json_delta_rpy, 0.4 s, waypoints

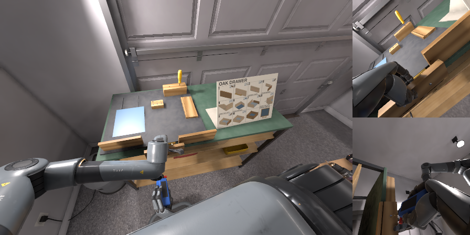R 254 1 -5, 98 -16 8, 8 80 59, 36, tips 18 20 123, 26 71 125, 6 75 124, -14 68 121. L 425 -65 39, -2 -1 -100, -98 20 2, 11, tips 18 -34 123, 25 -62 124, 6 -61 125, -14 -60 121. Base. Camera 125 -26 635, 62 -22 -75, -33 -94 0

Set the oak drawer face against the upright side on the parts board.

{"right": {"position": {"x": -30.7, "y": -68.4, "z": 36.9}, "rotation": {"roll": 7.5, "pitch": 3.1, "yaw": -2.1}, "grip": 0.23, "thumb": {"thumb_x": 5.5, "thumb_y": 43.9, "thumb_z": -18.0}, "index": {"index_x": -2.0, "index_y": -28.2, "index_z": -10.1}, "middle": {"middle_x": -1.0, "middle_y": -18.0, "middle_z": -6.1}, "ring": {"ring_x": -2.0, "ring_y": 0.1, "ring_z": 0.0}}, "left": {"position": {"x": -2.1, "y": 0.4, "z": 79.7}, "rotation": {"roll": 0.0, "pitch": -0.2, "yaw": 0.0}, "grip": 0.00, "thumb": {"thumb_x": 7.2, "thumb_y": -41.7, "thumb_z": -23.9}, "index": {"index_x": -2.0, "index_y": 24.4, "index_z": -11.2}, "middle": {"middle_x": 0.0, "middle_y": 12.1, "middle_z": -5.3}, "ring": {"ring_x": -1.0, "ring_y": 5.0, "ring_z": -2.0}}, "base": {"forward": -0.1, "left": 0.0, "turn_left": 0.0}}
